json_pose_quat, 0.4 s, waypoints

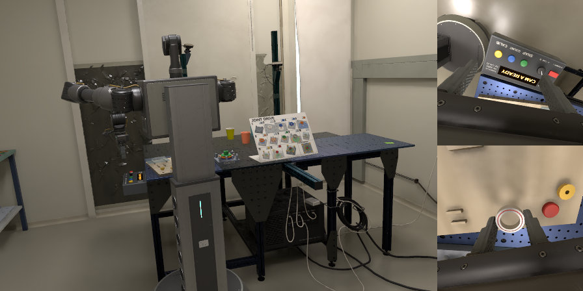R 588 -208 69, 0 1 -100, 98 18 0, 43. L 413 265 148, 0 0 -100, 100 0 0, 102. Base. Camera -1632 426 574, 92 -34 -20, -36 -93 -7
{"right": {"position": [0.588, -0.208, 0.069], "rotation": [0.002, -0.642, -0.767, -0.003], "gripper": 0.043}, "left": {"position": [0.413, 0.265, 0.148], "rotation": [0.000, -0.707, -0.707, 0.000], "gripper": 0.102}, "base": [0.000, 0.000, 0.000]}

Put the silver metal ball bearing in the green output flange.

{"right": {"position": [0.553, -0.247, 0.115], "rotation": [0.003, -0.642, -0.767, -0.002], "gripper": 0.032}}
